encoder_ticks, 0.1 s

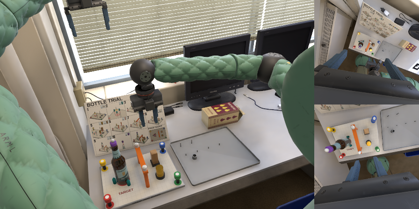R joints 88 28 -80 108 91 -99 88, 700 12 1081, 0 0 -100, -14 -99 0, 40. L joints 120 22 -96 65 -68 106 -135, 897 106 1414, 0 0 -100, 0 -100 0, 110. Torso joints 675. Base. Camera 67 251 1585, 77 -34 -54, -46 -88 -10
3051,2371,1140,3281,3080,922,3049,40,3410,2303,959,2790,1279,3256,507,110,675,0,0,2048

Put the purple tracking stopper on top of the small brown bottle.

done
